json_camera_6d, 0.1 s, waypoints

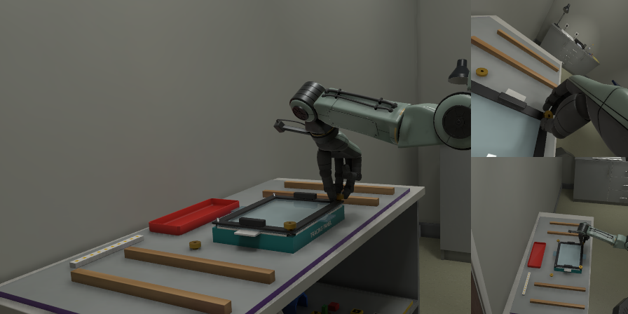R 248 87 1287, 6 99 14, 69 -15 71, 16, tips 21 39 148, 30 73 149, 8 76 149, -13 49 76. Base. Camera 370, -6 -99 -15
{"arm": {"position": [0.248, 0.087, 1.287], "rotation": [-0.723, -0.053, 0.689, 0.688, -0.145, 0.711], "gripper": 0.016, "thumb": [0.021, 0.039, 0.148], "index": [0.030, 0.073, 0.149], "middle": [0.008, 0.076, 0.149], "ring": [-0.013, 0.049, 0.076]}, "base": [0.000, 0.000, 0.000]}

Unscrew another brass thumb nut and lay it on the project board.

{"arm": {"position": [0.250, 0.086, 1.286], "rotation": [-0.998, 0.062, -0.003, -0.012, -0.150, 0.989], "gripper": 0.001, "thumb": [0.021, 0.053, 0.143], "index": [0.030, 0.067, 0.147], "middle": [0.008, 0.069, 0.147], "ring": [-0.013, 0.050, 0.071]}, "base": [0.000, 0.000, -0.001]}
